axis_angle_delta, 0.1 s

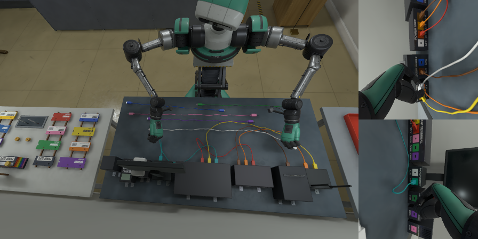R 663 -354 94, 39 -59 -71, 83 55 0, 0, tips 15 42 124, 18 53 126, 6 44 70, -10 40 62, -21 40 56. L 658 385 93, 39 58 -72, -83 55 0, 5, tips 15 -32 125, 16 -58 126, 7 -45 63, -10 -43 56, -22 -42 51. Base. Camera 912 -106 939, -41 -11 -91, -7 99 -8

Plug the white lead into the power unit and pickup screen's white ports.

right position: -0.3 -0.1 0.0; rotation: 0.00 0.02 -1.00 1.0; thumb: 0.0 -0.2 0.0; index: -0.1 0.1 0.0; middle: 0.1 0.0 0.0; ring: 0.0 0.0 -0.1; little: 0.1 0.0 0.0
left position: 0.0 0.0 0.0; rotation: -0.40 -0.09 0.91 0.1; gripper: 0.0; thumb: 0.1 -0.9 -0.2; index: 0.1 0.9 -0.3; middle: 0.0 0.0 0.1; ring: 0.0 0.0 0.1; little: 0.0 0.1 0.0
base: 0.0 0.0 0.0
